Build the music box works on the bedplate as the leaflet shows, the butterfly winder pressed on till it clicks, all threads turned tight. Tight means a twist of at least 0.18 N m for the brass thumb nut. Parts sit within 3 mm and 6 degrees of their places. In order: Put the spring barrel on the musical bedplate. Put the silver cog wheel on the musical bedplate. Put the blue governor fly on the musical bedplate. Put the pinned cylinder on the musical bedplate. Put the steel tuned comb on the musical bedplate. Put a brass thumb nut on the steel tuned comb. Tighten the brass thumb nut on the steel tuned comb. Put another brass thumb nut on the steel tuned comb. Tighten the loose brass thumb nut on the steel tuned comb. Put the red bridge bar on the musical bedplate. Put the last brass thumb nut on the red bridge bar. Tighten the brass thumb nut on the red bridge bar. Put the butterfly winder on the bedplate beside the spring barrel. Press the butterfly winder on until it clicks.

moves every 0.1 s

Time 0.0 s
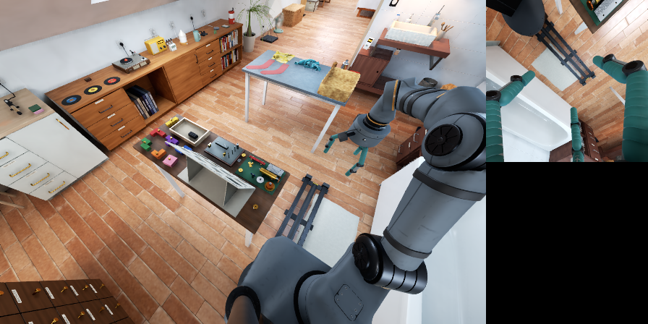C556 R606635348500600500418500557128e594547292

hold
B501500502
B503500507
B506500513
B509500520
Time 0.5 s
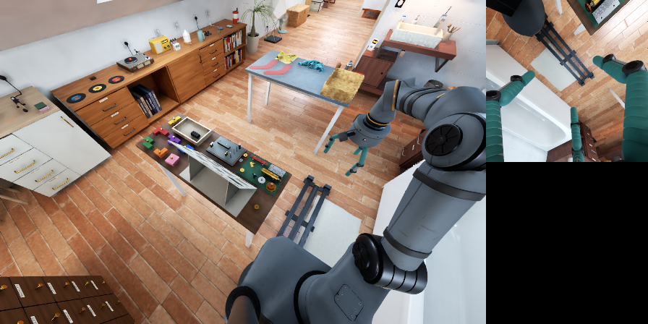C556 R606635348500600500418500557128e594547291

B512500528
B515500534
B519499540
B522498546
B526497552
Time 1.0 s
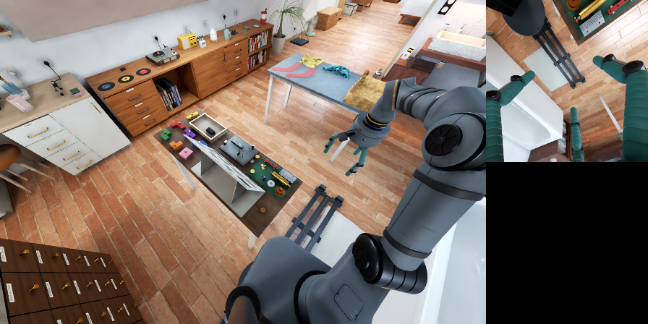C556 R606635348500600500418500557128e594547290

B529496557
B532494562
B534492567
B537490571
B540486575
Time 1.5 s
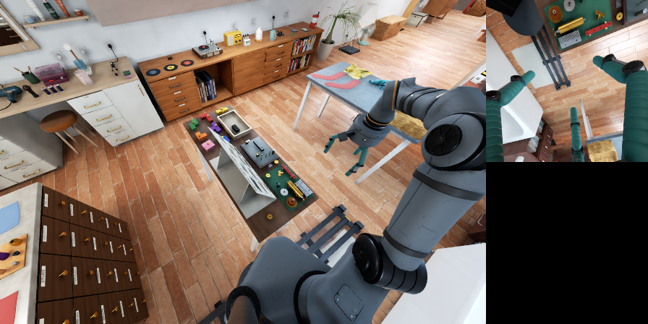C556 R606635348500600500418500557128e594547289

B541483577
B543480580
B543477582
B543473584
B542470585
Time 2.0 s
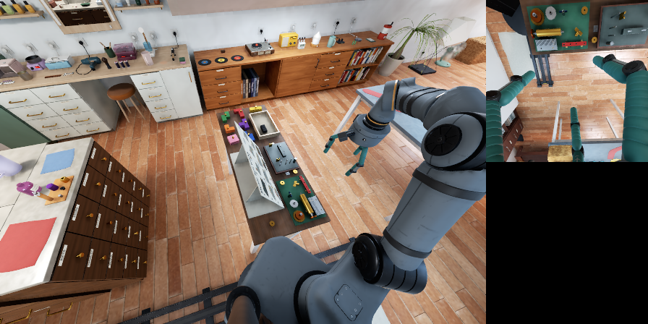C556 R606635348500600500418500557128e594547289

B540467586
B537465585
B535463585
B532461583
B529460582
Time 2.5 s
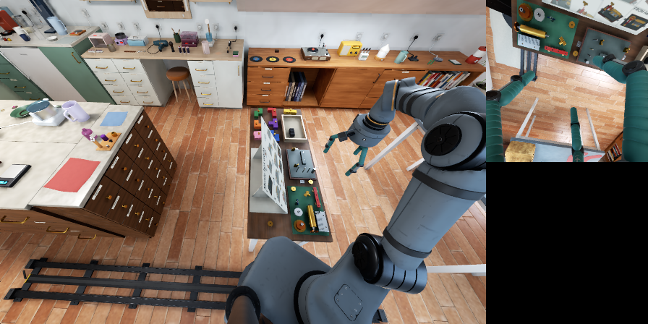C556 R606635348500600500418500557128e594547291

B525461579
B521462576
B517464573
B514466569
B511468565
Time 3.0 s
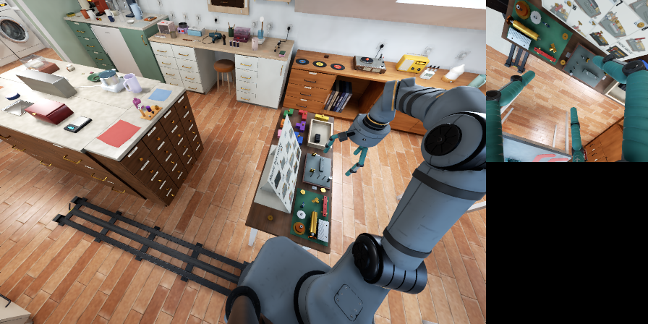C556 R606635348500600500418500557128e594547291

B508470560
B506473555
B505476549
B503480543
B502483537
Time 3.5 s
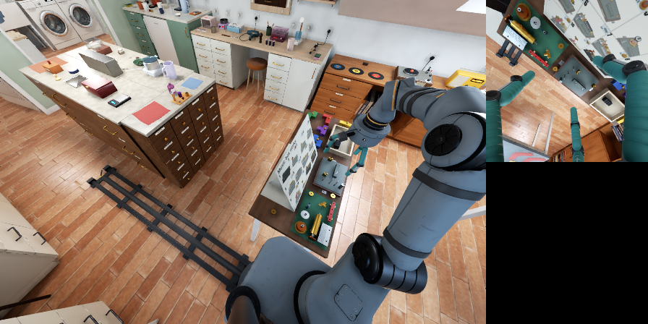C556 R606636348500600500418500557128e594547292

B501486531
B501489524
B501493517
B500496510
hold
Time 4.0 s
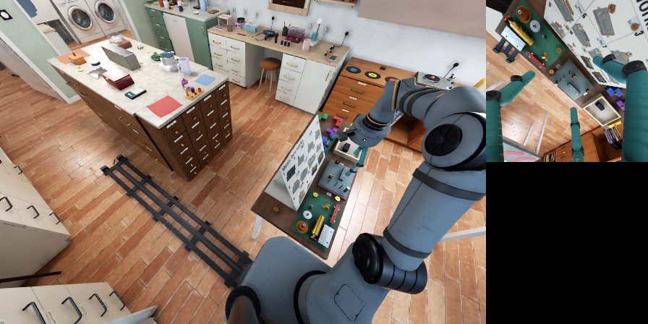C556 R606636348500600500418500557128e594547292

hold
hold
R500501500500500500492
R498504496
R494507491500500500481
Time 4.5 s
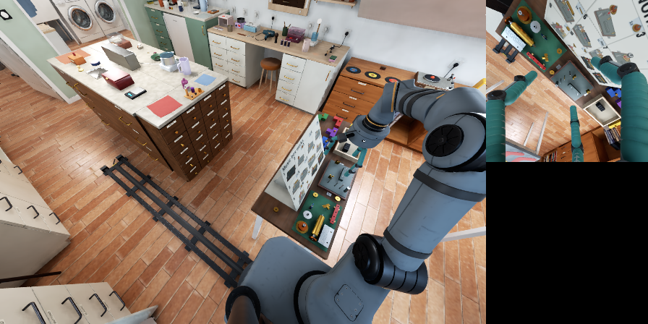C556 R605637346500600500418500557117e594546291

R491512486
R488518481500500500482
R485522476
R483524473500500500478
R482526471
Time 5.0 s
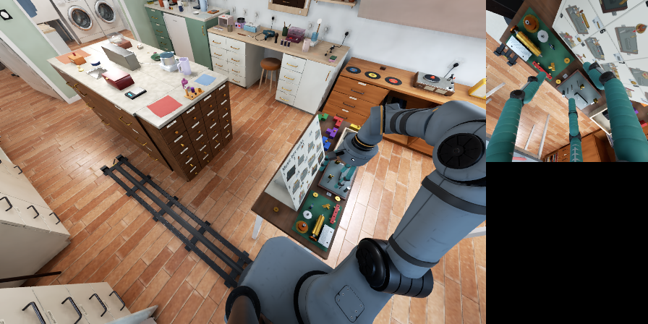C556 R598648335501600500418500557084e592544285

R481527470500500501481
R481527470
R481527471500500501479
R481527471
R481527470500500500482
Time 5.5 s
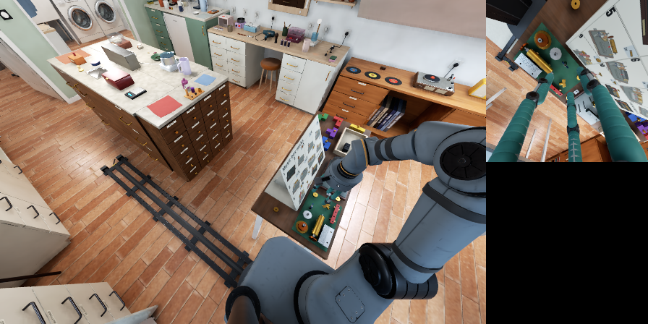C556 R587663319500600501418500557057e589543281

R482527470e494506499
R481527470500500501478e495509497
R482527470e493512498
R482526471500500501487
R483527474
